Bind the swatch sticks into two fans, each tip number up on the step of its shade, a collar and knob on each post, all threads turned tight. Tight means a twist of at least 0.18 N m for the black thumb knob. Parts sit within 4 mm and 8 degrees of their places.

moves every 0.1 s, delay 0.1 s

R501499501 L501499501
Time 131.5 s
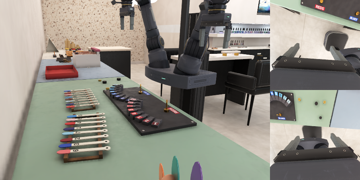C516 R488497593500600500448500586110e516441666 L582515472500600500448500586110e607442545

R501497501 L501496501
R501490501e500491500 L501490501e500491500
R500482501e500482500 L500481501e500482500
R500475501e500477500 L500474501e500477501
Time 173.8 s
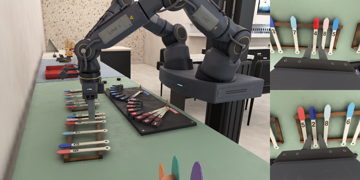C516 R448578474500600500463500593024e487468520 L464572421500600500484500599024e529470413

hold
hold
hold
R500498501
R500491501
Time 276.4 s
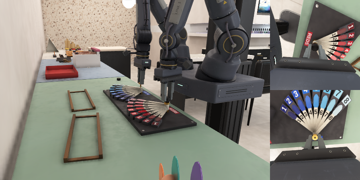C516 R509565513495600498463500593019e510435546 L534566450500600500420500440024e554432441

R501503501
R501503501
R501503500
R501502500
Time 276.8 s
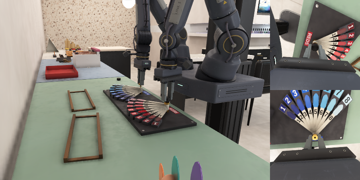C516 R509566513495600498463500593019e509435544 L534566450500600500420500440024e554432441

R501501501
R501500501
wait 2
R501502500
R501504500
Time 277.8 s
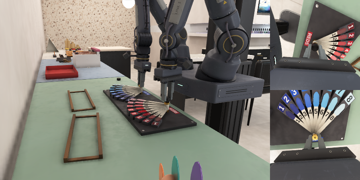C516 R509568513495600498463500593019e508437542 L534566450500600500420500440024e553432441

R500504500
hold
hold
R500499500500500500516
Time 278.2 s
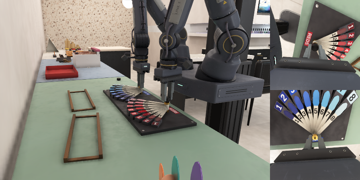C516 R509569513500600500463500593019e505438543 L534566450500600500420500440024e554432441

hold
hold
hold
hold
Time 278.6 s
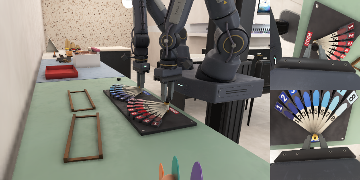C516 R509569513500600500463500593035e505439543 L534566450500600500420500440024e554432441

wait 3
R501498501
R501490501
R501482501
R500477503500499500500
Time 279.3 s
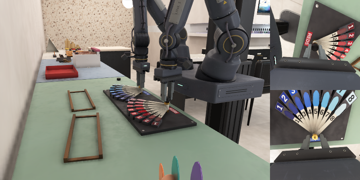C516 R509568513500600500463500593035e506438545 L534566450500600500420500440024e554432441

R498478508500498500500
R494487518500496500500
R490496528500493500503
R486500538500490500500
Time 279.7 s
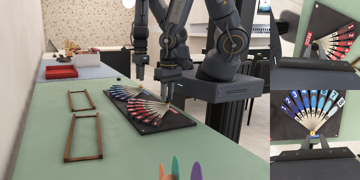C516 R507560518500600500459500591035e513433559 L534566450500600500420500440024e554432441

R483500544500489500500
R481499548500488500500
R481499548500487500500
R481500549500487500500
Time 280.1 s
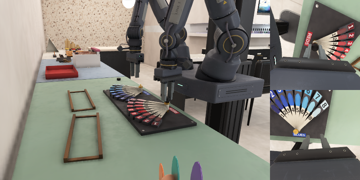C516 R500560534500600500446501584038e517433570 L534566450500600500420500440024e554432441

R481500549501487501500
R481499549501487501500
R482499547500487500500
R481499549500487500500
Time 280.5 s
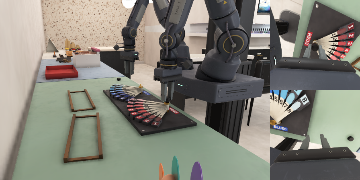C516 R491560557500600500430500572038e524434580 L534566450500600500420500440024e554432441

R481500550501487500500
R481501549501487501500
R482504548500487501500
R482511548500487500500
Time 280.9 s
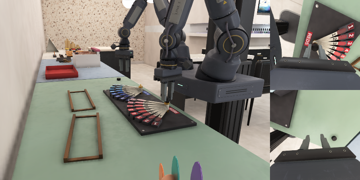C516 R484560576500600500420500559038e525435585 L534566450500600500420500440024e554432441

R482518547501487500500e487522525
R485523541501489500500e486524525
R489523530500492501500
R493518519500495501500
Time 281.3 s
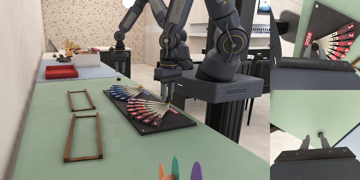C516 R476567595501600500410501544038e520444595 L534566450500600500420500440024e554432441

R497511510501497501500
hold
R500500500
R500499499500500500500
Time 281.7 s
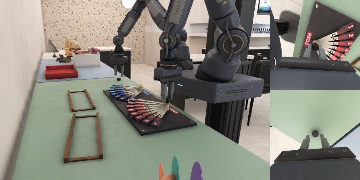C516 R474573601500600500408500540038e517449598 L534566450500600500420500440024e554432441

hold
hold
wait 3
R502499499
hold
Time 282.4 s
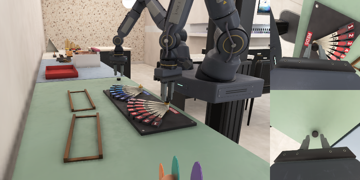C516 R474573601500600500408500540038e517449598 L534566450500600500420500440024e554432441

hold
hold
R500502501
R500506501
R500512500
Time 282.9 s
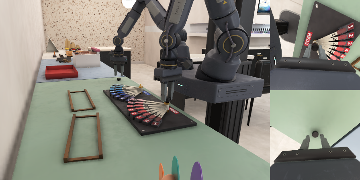C516 R474573601500600500408500540038e517449599 L534566450500600500420500440024e554432441

R501516500
R501513500
R501509500
hold
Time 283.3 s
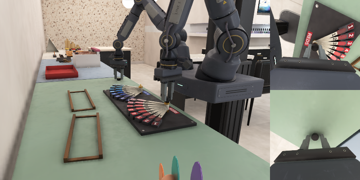C516 R474579601500600500408500540038e514453600 L534566450500600500420500440024e554432441

hold
R501499500
R501499500500500500463
hold
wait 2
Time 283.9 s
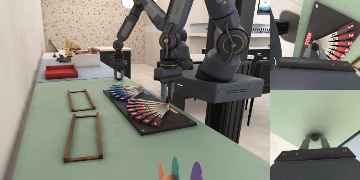C516 R474580601500600500408500539038e513453600 L534566450500600500420500440024e554432441

hold
hold
R501496500
R501489500
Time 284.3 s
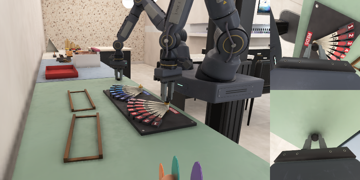C516 R474580601500600500408500539024e513453600 L534566450500600500420500440024e554432441

R503479496500499500500
R505470490500497500500
R509466481500494500500
R513465470500491500500
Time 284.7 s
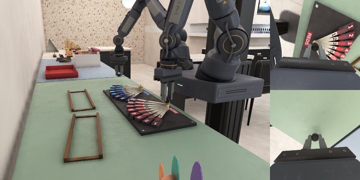C516 R475570598500600500407500537024e517448598 L534566450500600500420500440024e554432441

R517469460500488500500
R519478454500486500500
R520488451500484500500
R521495450499484500500
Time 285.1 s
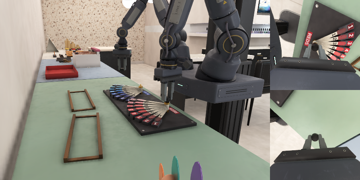C516 R482559581500600501402500519024e526437589 L534566450500600500420500440024e554432441

R521498450499485499500
R521499451500485499500
R520500452500485500500
R521500450499484500500
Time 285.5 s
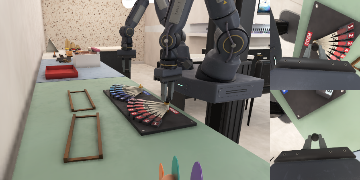C516 R491559557500600501400500493024e525434583 L534566450500600500420500440024e554432441

R521500451499485500500
R520500452499485500500e481505489
R521500451499484500500e476507486
R521499451500485500500e474507480
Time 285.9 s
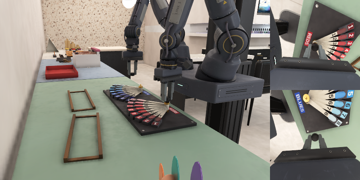C516 R499559539500600500404500473024e520435579 L534566450500600500420500440024e554432441

R520500452500485500500
R520501454500486500500
R517504462499488500500
R512508471499491500500
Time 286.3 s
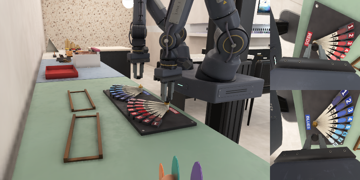C516 R507559519500600501411500454024e509438568 L534566450500600500420500440024e554432442

R507510483499494500500
R504509492
R502506498
hold
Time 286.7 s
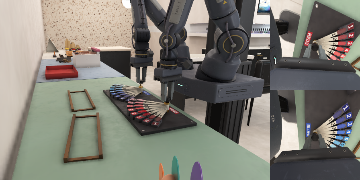C516 R509563512500600500415500447024e501442559 L534566450500600500420500440024e554432442

hold
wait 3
R500500501
hold
hold
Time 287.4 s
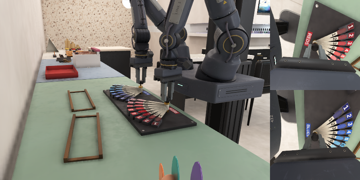C516 R509564513500600500415500447024e501442559 L534566450500600500420500440024e554432441

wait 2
R501500501
R501501501
R501502501
R501503501
R500503500
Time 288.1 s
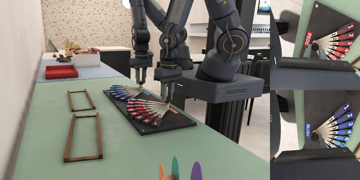C516 R509564513500600500415500447024e500443559 L534566450500600500420500440024e554432441

R500503500
R501502500
R501501501
R501500500500500500500
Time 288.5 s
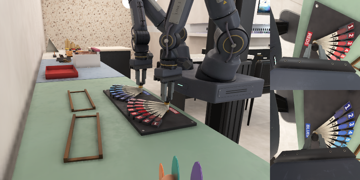C516 R509566513500600500415500447024e499444558 L534566450500600500420500440024e554432441

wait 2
R501500500500519500500 L501500501500522500500
R501500500500539500500 L501500501500544500500
R501500500500547500500 L501500501500553500500
R501500500500547500500e503496493 L501500501500553500500
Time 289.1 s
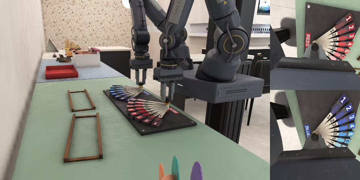C516 R509566513500600500404500473024e500442556 L534566450500600500405500467024e554432439

R501500500500548500500 L501500501500554500500
R501500500500547500500 L500500500500554500500
R501500501500547500500 L500500501500554500500
R501500501500548500500 L500500501500554500500e502508479
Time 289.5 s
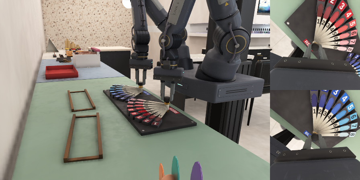C516 R509566513500600500408500540024e502440553 L534566450500600500410500543024e554434432

R501500501500548500500 L500500501500554500500
R500500501500547500500 L500500501500554500500
R500500501500547500500 L500500501500554500500
R500500501500548500500 L500500501500555500500
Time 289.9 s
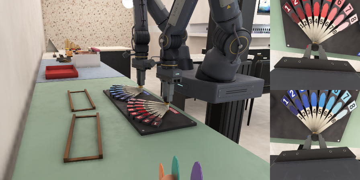C516 R509566513500600500455500589024e506438549 L534566450500600500466500594024e555436424

R500500501500547500500 L500500501500553500500
R500500501500548500500e506496490 L499500501500554500500
R500500501500548500500 L499500501500554500500
R500500501500548500500 L500500502500555500500
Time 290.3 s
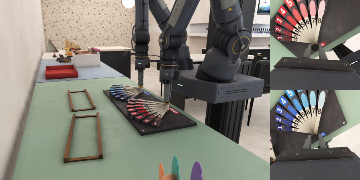C516 R509566513500600500524500597024e509435544 L534566450500600500542500591024e556439418

R500500501500548500500 L500500502500555501500
R500500501500546500500 L500500502500554501500e500509486
R500500501500547500500 L500500502500554500500
R501500501500547500500 L500500502500554500500
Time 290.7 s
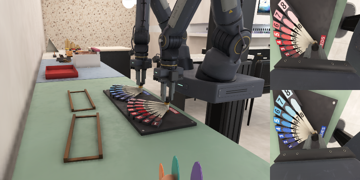C516 R509566513500600500581500559024e513433538 L534566450500600500594500533024e556442413

R501500501500548500500 L500500502500555500500
R501500501500548500500e516497479 L500500502500555500500
R501500501500548500500e519498475 L500500502500555500500
R501500501500547500500e518499476 L501500502500554500500
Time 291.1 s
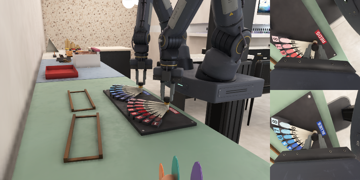C516 R509566513500600500600500493024e519432531 L534566450500600500590500457024e556445409

R501500501500547500500e517500476 L501500502500554500500
R501500502500547500500e517501476 L501500502500554500500
R501500502500547500500e518503476 L501500502500554500500
R501500502500548500500e520504473 L501500502500554500500
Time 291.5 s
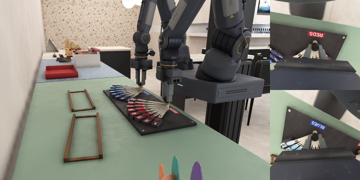C516 R509566513500600500566500425024e528431519 L534566450500600500524500403024e557449404

R501500502500548500500e523507469 L501501501500554500500
R501500502501546500512e525510465 L501501501500553500512
R501500502501544500500e529515462 L501501501500551500500
R502500502500542499500e534522455 L501501501500547500500
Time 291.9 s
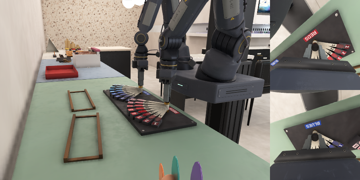C516 R509566513500600500511500401024e536434509 L534566450500600500458500409024e557451402

R501500502500529500500e532524459 L501501501500534500500
R500500500500513500500 L501500500500516500500
R500500500500503500500
hold
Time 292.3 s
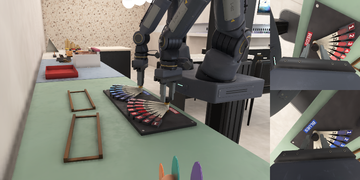C516 R509566513500600500468500405036e547441495 L534566450500600500420500441036e558453399

hold
hold
R501500501500478500500e503504495 L501499501500478500500
R501500501500456500500 L500499501500457500500
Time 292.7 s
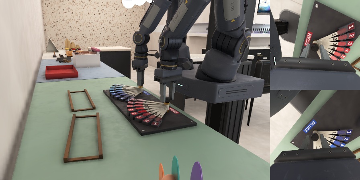C516 R509566513500600500479500402036e547442495 L534566450500600500427500432036e558453400

R501500501500445500500 L500500501500447500500
R500499501500446500500 L500500501500448500500
R500499501500446500500 L501499501500448500500e499496506
R501500501500446500500 L501499501500448500500
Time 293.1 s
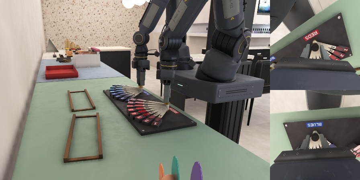C516 R509566513500600500547500412036e544438499 L534566450500600500486500401036e557450403

R501500501500446500500 L501500501500447500500
R501499501499445500500 L501500501500446500500
R501499501499446500500 L501499501500447500500
R501500501500446500500 L500499501500447500500
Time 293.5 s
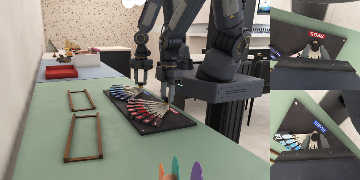C516 R509566513500600500596500473036e536434509 L534566450499600500559501419036e557448406

R500500500500447500500 L500499500500448500500
R500499500500445500500 L501499500500446500500
R501499501500446500500 L501499501500447500500
R501500501500447500500 L501500501500448500500e498496507
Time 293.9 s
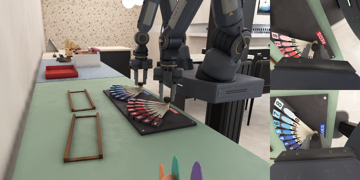C516 R509566513500600500587500550036e530432516 L534566450500600500599500483036e556444410

R501500501500446500500 L501500501500447500500
R501500500500446500500 L501500501500447500500
R501499501500446500500 L501499500500447500500
R500499501500446500500 L500499500500447500500
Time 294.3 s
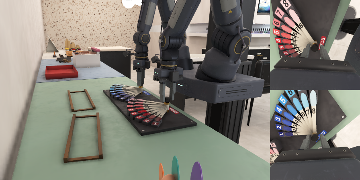C516 R509566513500600500525500597036e526431522 L534566450500600500582500557036e556442414

R501499500500446500500 L500500500500447500500
R501500500500445500500 L501500501500446500500
R501500501500447500500 L501499501500448500500
R500500501500446500500 L501499501500447500500
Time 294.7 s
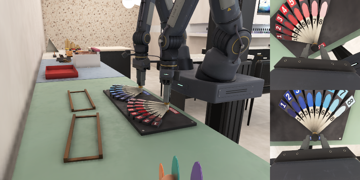C516 R509566513500600500448500586036e522431527 L534566450500600500519500598036e555439419

R500499501500446500500 L501500500500447500500e499495510
R501499501500447500500 L501500500500448500500
R501500500500446500500 L501500501500447500500
R501500500500447500500 L501499501500448500500
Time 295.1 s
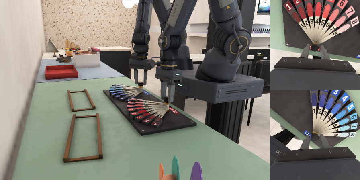C516 R509566513500600500403500523036e518432533 L534566450500600500445500584036e555437425

R501499500500445500500 L501499501500447501500
R501499501500446500500 L500499500500448501500
R501500501500446500500 L501500500500447500500
R501500500500447500500 L501500500500447500500
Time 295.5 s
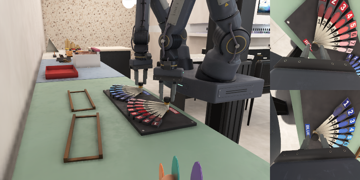C516 R509566513500600500416500446036e513433539 L534566450500600500402500521036e554434433

R500500500499446500500 L501500501500448500500e498497515
R500499500499447500500 L501499501500449500500
R501499501500446500500 L501500500500447500500e497497523
R501499500500446500500 L501500500500447500500e496496531
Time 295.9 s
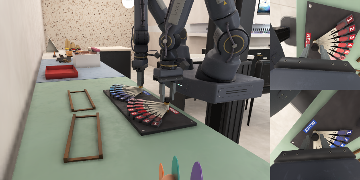C516 R509566513500600500479500402036e508436546 L534566451500600500415500447036e553433439

R501500500500446500500 L501499500500448500500e496497533
R501500500499446500500 L501499501500448500500e497499532
R501500500499446500500 L500500501500448500500e497501532
R501500501500445500464 L501500500500447500464e497503534
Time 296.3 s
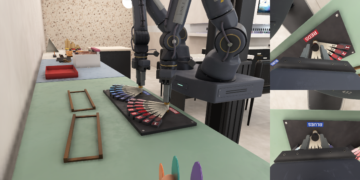C516 R509566513500600500555500416036e504439551 L534566451500600500477500403036e552431453

R501499501500445500500 L501499500500447500500e496504538
R501499500500449500500 L501499501500451500500e496507541
R501500500500469500500 L500500501500470501500
R500500500500488501500 L500500501500488501500
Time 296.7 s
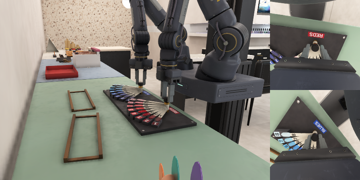C516 R509566513500600500597500476025e501442555 L534566451500600500547500412030e551433468

hold
hold
L500500501500501500500
hold
